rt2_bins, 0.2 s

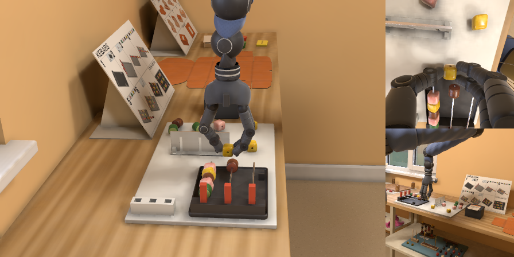R 601 74 76, 1 1 -100, -95 -31 -1, 22, tips 0 -22 176, 15 22 178, -15 22 178. Base. Camera 147 1182 651, 41 -82 -40, -90 -43 -4

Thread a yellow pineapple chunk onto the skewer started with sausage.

0 117 136 121 128 128 128 243 128 128 128 128 128 128 128 128 128 128 128 128
